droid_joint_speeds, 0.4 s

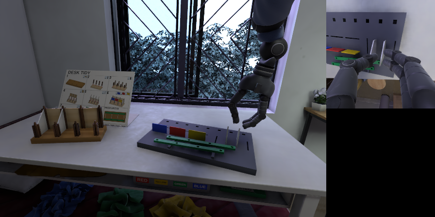R joints 106 56 -132 64 -64 32 -167, 821 -691 123, 1 21 -98, -3 -98 -21, 13, tips 0 -18 176, 15 17 178, -15 17 179. Torso joints 728. Base. Camera 147 -626 367, 89 34 -31, 36 -93 1

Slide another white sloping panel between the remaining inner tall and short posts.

[-0.01, -0.01, 0.00, -0.01, 0.01, 0.00, 0.00, 0.92, 0.000, 0.000, 0.000, 0.000, 0.000, 0.000, 0.000, 0.000, 0.000, 0.000, 0.000, 0.000, 0.000]
